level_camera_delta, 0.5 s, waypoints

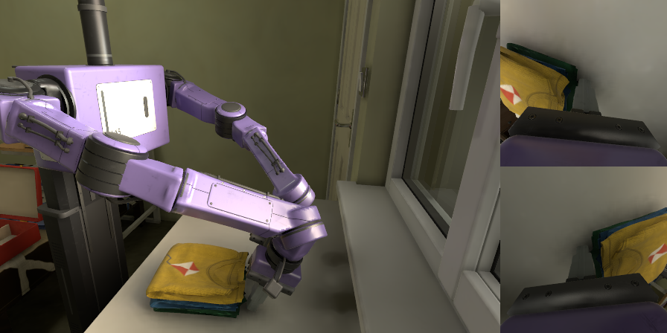R 10 475 508, -40 91 12, -91 -41 6, 0. L 15 476 618, -41 91 -6, 91 41 -5, 0. Base. Camera 1258, 0 33 94, 100 -1 0

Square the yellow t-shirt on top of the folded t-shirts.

R486501498500500500500 L486499498 B500500500
